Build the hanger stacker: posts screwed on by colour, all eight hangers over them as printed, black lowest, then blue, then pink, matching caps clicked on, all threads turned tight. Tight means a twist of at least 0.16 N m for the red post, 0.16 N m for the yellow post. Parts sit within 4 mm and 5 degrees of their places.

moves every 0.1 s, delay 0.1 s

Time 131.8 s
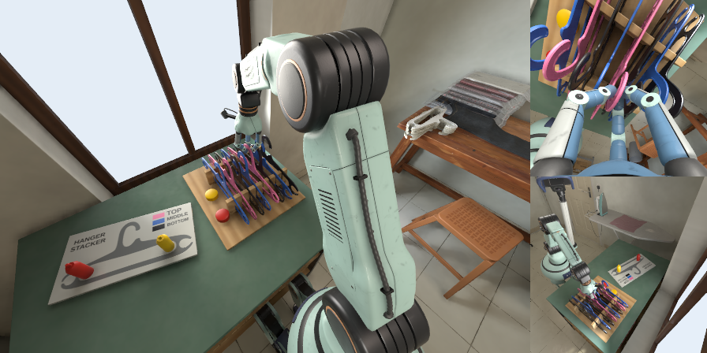C549 R485615388495600499580505560002t500488646i506503647m493503646e519522312

Ri509506500
Rt500497500
hold
hold
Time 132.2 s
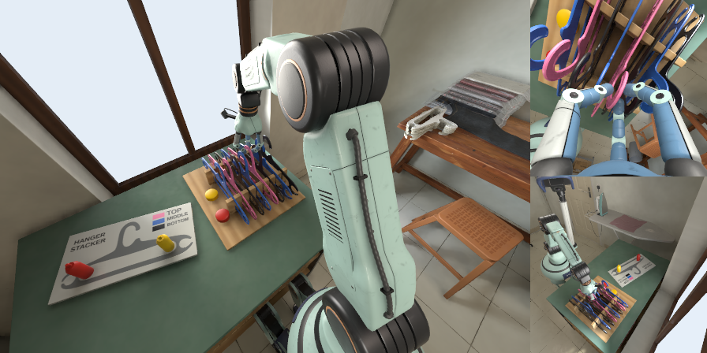C549 R485615388495600499580505560018t500482646i514509646m486509646e519522312

R502500501
R504500503
R503500503
R502500502
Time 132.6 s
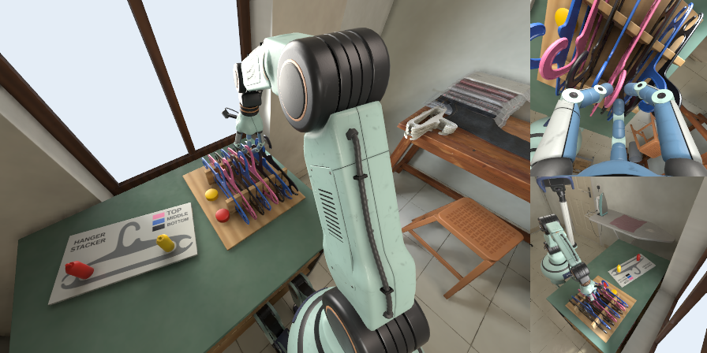C549 R486615389495600499580505560020t500482646i516509647m485509646e519522312

hold
hold
R498500498
R497500497
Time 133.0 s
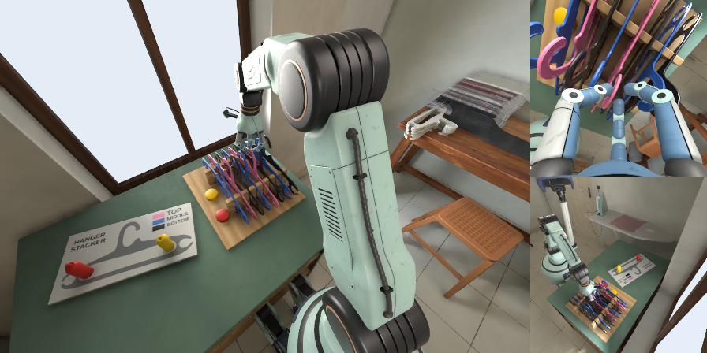C549 R486615389495600499580505560020t500482646i516509647m485509646e519522313

R498500498
hold
hold
hold
